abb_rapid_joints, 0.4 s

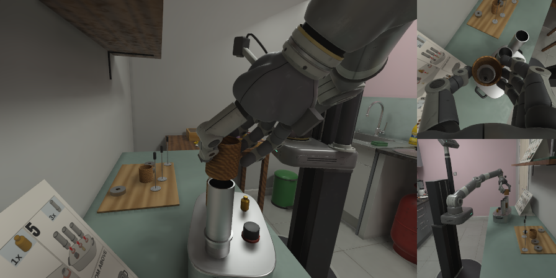R joints -85 69 -68 29 -35 140 134, 419 566 323, 42 -51 -75, -77 -63 1, 57, tips 0 -41 176, 30 36 178, 0 40 179, -30 36 178. Torso joints 742. Base. Camera 446 896 419, 2 -97 -24, -100 -3 4
MoveAbsJ [-84.7,68.9,-67.8,28.5,-34.5,140.2,134.3], vmax, fine, tool0;
g_MoveTo 57.2;
Set_thumb [0.0,-40.8,176.0];
Set_index [30.3,36.1,177.7];
Set_middle [0.0,39.7,178.5];
Set_ring [-30.3,35.7,177.6];
Set_torso [741.9];
Set_base [0.0,0.0,0.0];

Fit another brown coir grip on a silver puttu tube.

MoveAbsJ [-90.1,68.8,-68.3,35.8,-31.9,130.4,138.7], vmax, fine, tool0;
g_MoveTo 41.9;
Set_thumb [0.0,-39.1,175.8];
Set_index [30.3,36.2,177.7];
Set_middle [0.0,36.1,177.4];
Set_ring [-30.3,35.9,177.6];
